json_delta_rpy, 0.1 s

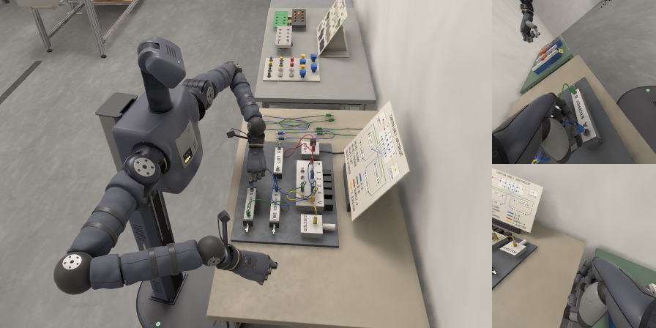R 440 -300 243, -6 34 -94, 98 18 0, 12, tips 17 28 106, 17 66 108, 6 44 74, -10 40 66, -21 39 59. L 276 187 94, -2 -7 -100, -27 96 -6, 0, tips 18 -37 106, 19 -56 108, 7 -45 62, -10 -43 56, -22 -42 51. Base. Camera 649 -961 1250, -24 71 -66, 96 29 -4

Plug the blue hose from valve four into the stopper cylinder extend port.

{"left": {"position": {"x": -0.1, "y": 0.0, "z": 0.8}}}
